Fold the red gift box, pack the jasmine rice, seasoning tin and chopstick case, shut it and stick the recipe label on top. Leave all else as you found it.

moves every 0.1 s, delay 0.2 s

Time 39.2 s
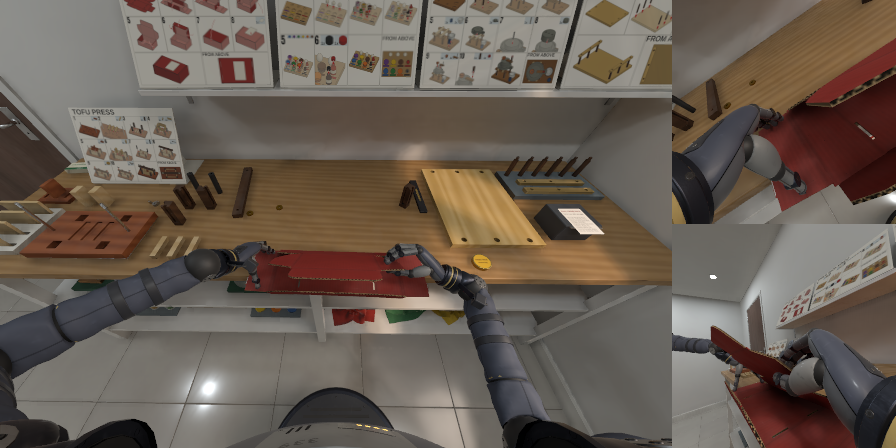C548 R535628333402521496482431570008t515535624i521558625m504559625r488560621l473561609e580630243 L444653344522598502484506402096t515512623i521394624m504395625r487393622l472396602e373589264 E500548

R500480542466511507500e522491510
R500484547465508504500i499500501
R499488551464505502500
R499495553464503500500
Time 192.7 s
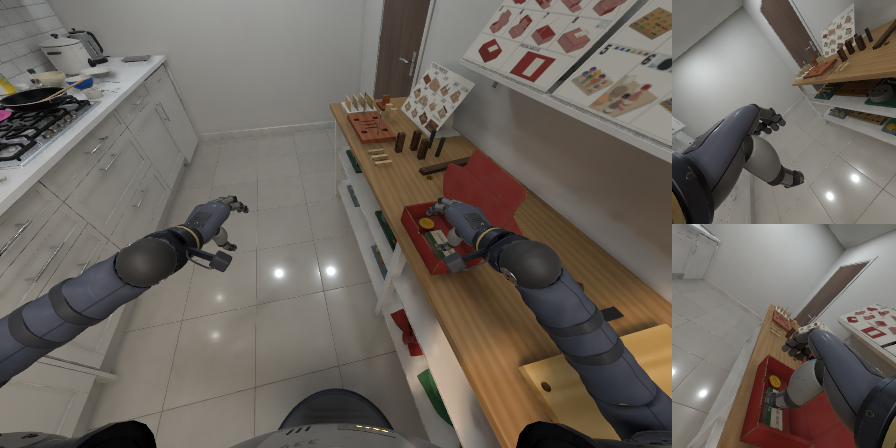C548 R561606341492588546485453587073t515503624i521591625m504590625r487591622l473590609e613611241 L438606343508588546484547413081t515501624i521405625m504406625r488405622l473404607e368586248 E500548

hold
hold
hold
R518501483495499499500t500505500i500494500m500495500r500495500l500495500
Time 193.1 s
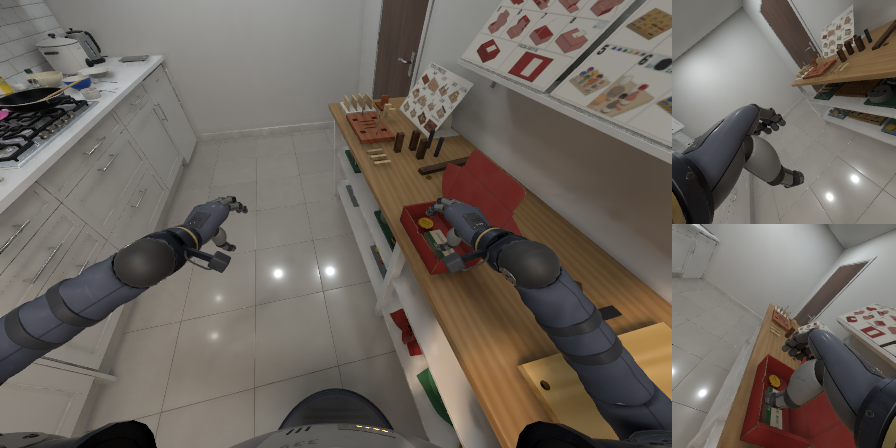C548 R561606341492588546485453587073t515503624i521591625m504590625r487591622l473590609e613611241 L438606343508588546484547413081t515501624i521405625m504406625r488405622l473404607e368586248 E500548

R534501466490499498500l500495500
R540500458488498498500t500505500i500494500m500495500r500495500l500497500e530460454
R540500457488498498500t500504500i500495500m500495500r500495500l499502499e517468453
R539501459488498497500t500504500l499503498e506478454
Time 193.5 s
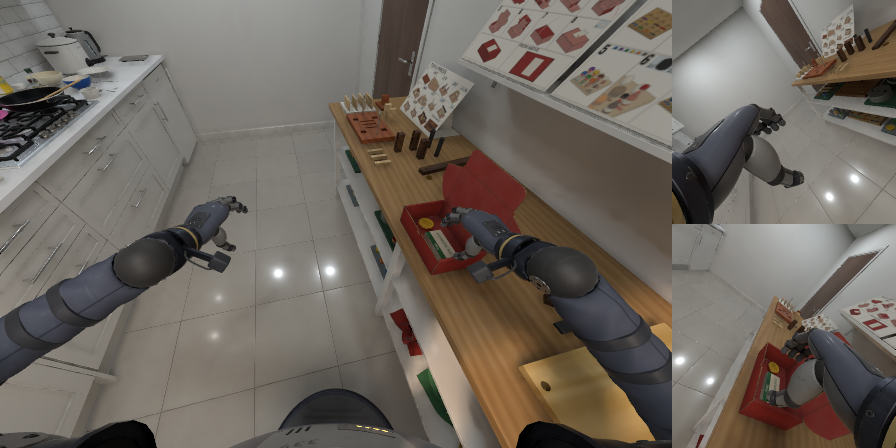C548 R572606330493593536483464592062t515508624i521585625m504585625r487586622l474583611e622599228 L438606343509588546484547413081t515501624i521405625m504406625r488405622l473404607e368586248 E500548

R539501460487498497500t500502500m500499500l499502498e498487458
R540501460487498497500t501509500i500495500m500498500
R542502460488499497500t500503500i500498500m500499500
R544503464489499497500t500499500i500501500
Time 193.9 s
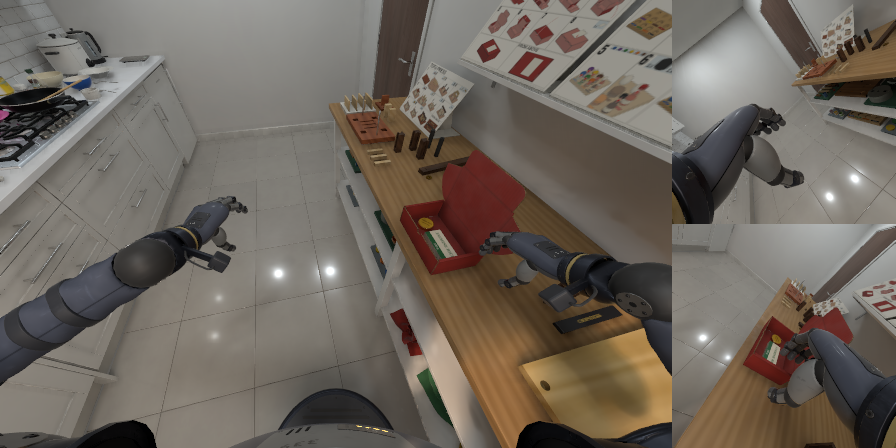C548 R590607311496598519479481596054t515513624i521580625m504582625r487582622l473583610e622593209 L438606343509588546484547413081t515501624i521405625m504406625r488405622l473404607e368586248 E500548

R547504469489499498500t500497500
R550506478491499498500
R553508486493499499500
R554509495495499499500
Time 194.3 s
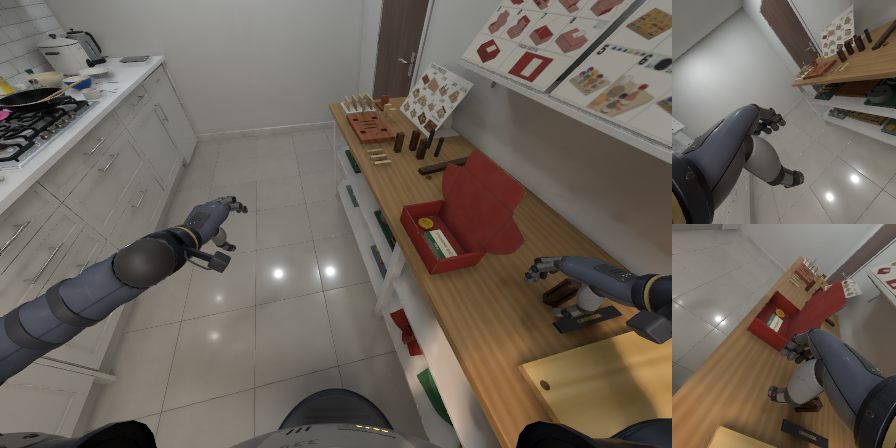C548 R609609298499600504477495597053t515513624i521581625m504581625r487582622l473584609e618592200 L438606343509588546484547413081t515501624i521405625m504406625r488405622l473404607e368586248 E500548

R554510501
R553510506
R552510508
R550511509e512490516
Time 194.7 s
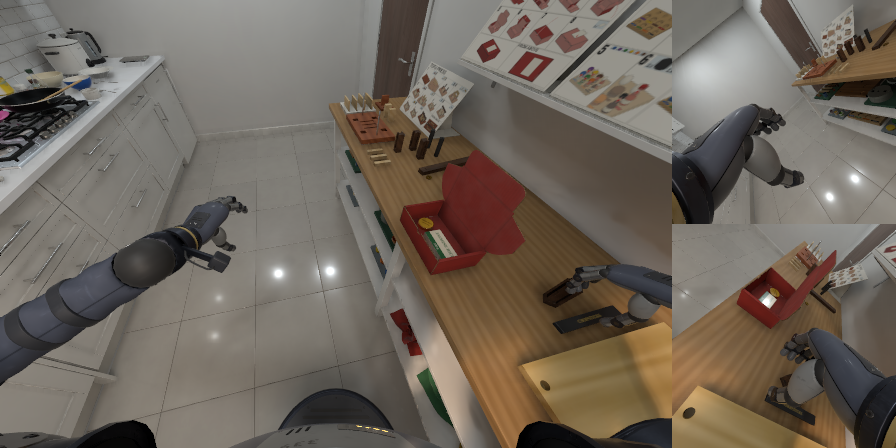C548 R632613297499600500476500597054t515513624i521581625m504581625r487582622l473584609e621590203 L438606343508588546484547413081t515501624i521405625m504406625r488405622l473404607e368586248 E500548

R547513509e512489516
R542516508e510492516
R537519507e508495516
R532521507e507495516
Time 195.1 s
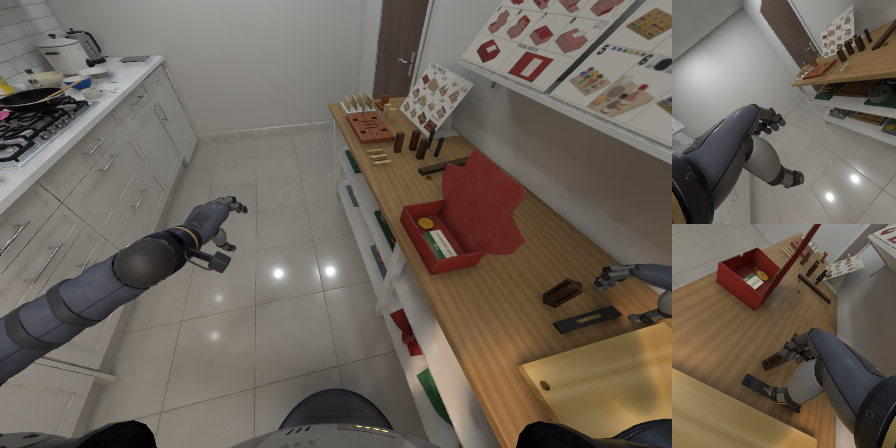C548 R653619301499600500476500597054t515513624i521581625m504581625r487582622l473584609e626586210 L438606343508588546484547413081t515501624i521405625m504406625r488405622l473404607e368586248 E500548

R530522507
R526524506
R521526505
R510527503
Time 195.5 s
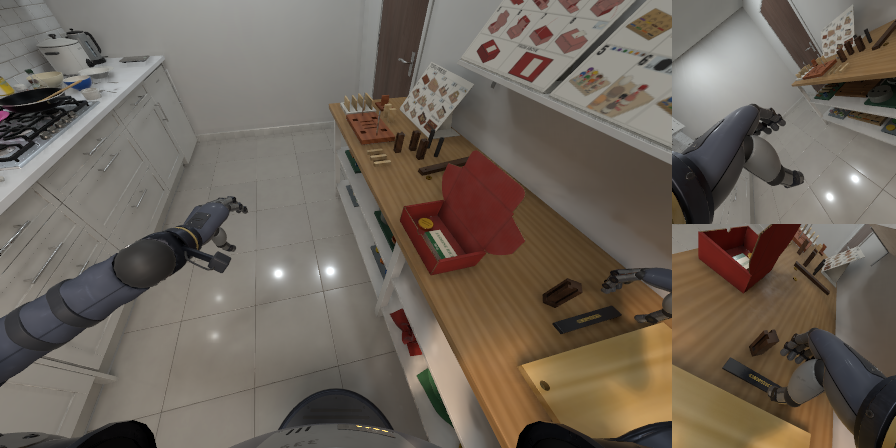C548 R666629303500600500476500597054t515513624i521581625m504581625r487582622l473584609e629585218 L438606343508588546484547413081t515501624i521405625m504406625r488405622l473404607e368586248 E500548

R501525500
R498516499
hold
hold
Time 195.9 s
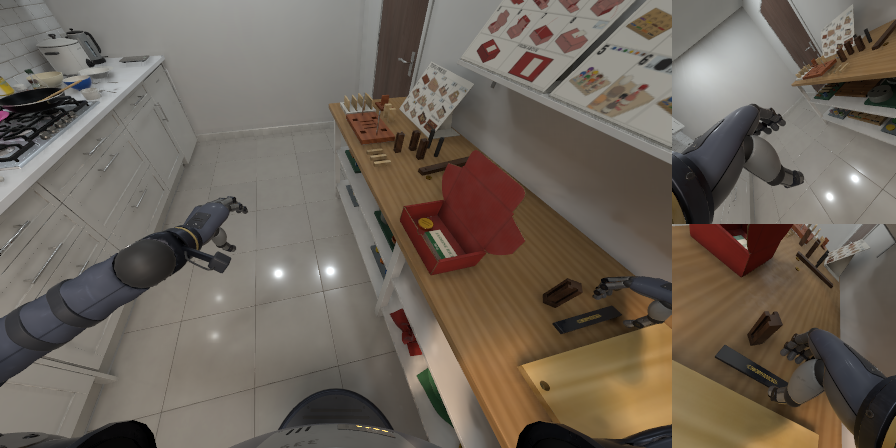C548 R668639304500600500477500597054t515513624i521581625m504581625r487582622l473584609e628587220 L438606343508588546484547413081t515501624i521405625m504406625r488405622l473404607e368586248 E500548

R500500500
R500503500t500504500i500496500m500496500r500496500l500495500
R499513500i500498500m500499500r500495500
R498524500500501500500t500510499i500495500m500498500
R498527500t500502500i500499500
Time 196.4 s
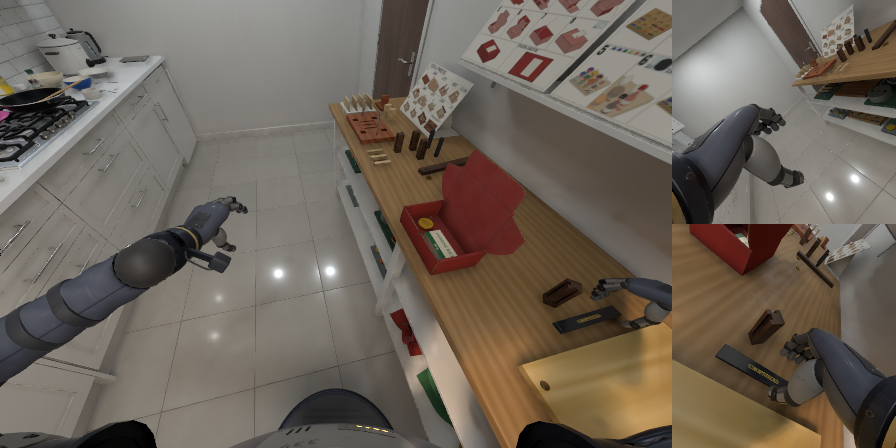C548 R668640304500600500477500597050t515514625i521579625m504579625r487580622l473581609e628588221 L438606343508588546484547413081t515501624i521405625m504406625r488405622l473404607e368586248 E500548

R499525501t500509499i500494500m500496500e497507503
R500521500t500497500i501500500m500498500
R500516500i500501500
R499509500
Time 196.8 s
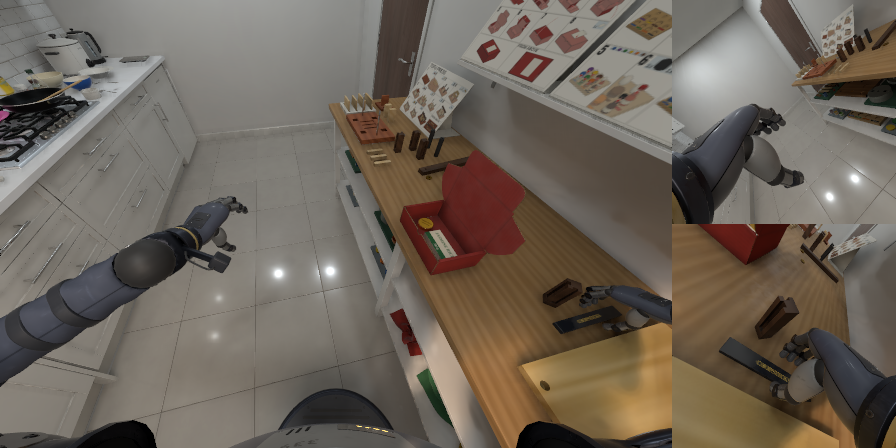C548 R668651304500600500477500597039t515522624i521575625m504577625r487577622l473579609e626591222 L438606343508588546484547413081t515501624i521405625m504406625r488405622l473404607e368586248 E500548

Ri500501500
hold
hold
hold
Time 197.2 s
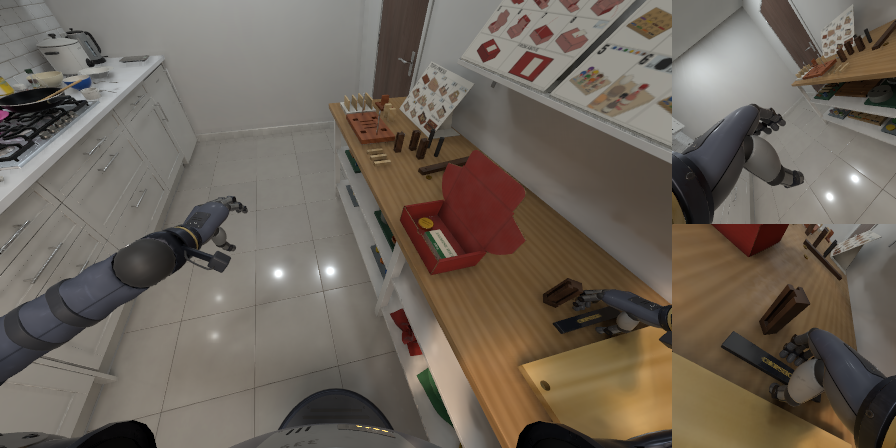C548 R668654304500600500477500597045t515517624i521577625m504576625r487577622l473579609e626593223 L438606343508588546484547413081t515501624i521405625m504406625r488405622l473404607e368586248 E500548

hold
hold
R499500500
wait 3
Rt500505500i500495500m500495500r500495500l500494500
hold
Ri500495500m500495500r500494500l500495500
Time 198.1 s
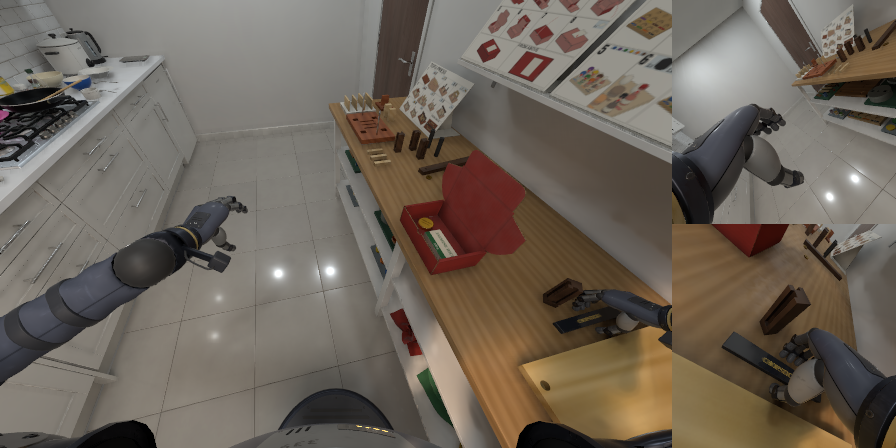C548 R667654304500600500477500597043t515518624i521576625m504575625r487576622l473578609e626593223 L438606343508588546484547413081t515501624i521405625m504406625r488405622l473404607e368586248 E500548

Rt500503500i500495500m500495500r500494500l500495500
Rt500503500i500495500m500495500r500494500l500495500
Rt500503500i500495500m500495500r500494500l500495500
Rt500503500i500495500m500495500r500494500l500495500
